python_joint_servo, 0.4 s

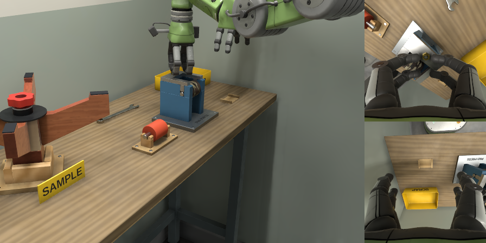R joints 6 -31 82 63 117 152 22, 441 -233 186, 0 0 -100, 3 100 0, 126, tips 18 -74 147, 18 74 147, -18 74 147, -18 -74 147. L joints -27 5 52 48 132 131 -70, 510 -24 127, 0 0 -100, 65 -76 0, 19, tips 19 17 130, 18 -17 131, -18 -17 131, -18 17 130. Torso joints 781. Base. Camera -32 922 447, 45 -80 -39, -87 -50 3
right.servo_j([0.099, -0.537, 1.428, 1.105, 2.035, 2.653, 0.392])
right.gripper.move(0.126)
right.move_thumb(0.018, -0.074, 0.147)
right.move_index(0.018, 0.074, 0.147)
right.move_middle(-0.018, 0.074, 0.147)
right.move_ring(-0.018, -0.074, 0.147)
left.servo_j([-0.478, 0.091, 0.899, 0.833, 2.306, 2.290, -1.226])
left.gripper.move(0.019)
left.move_thumb(0.019, 0.017, 0.130)
left.move_index(0.018, -0.017, 0.131)
left.move_middle(-0.018, -0.017, 0.131)
left.move_ring(-0.018, 0.017, 0.130)
torso.move(0.781)
base.move(0.000, 0.000, 0.000)

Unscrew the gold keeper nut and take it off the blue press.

left.servo_j([-0.453, 0.004, 1.057, 0.725, 2.341, 2.236, -2.124])
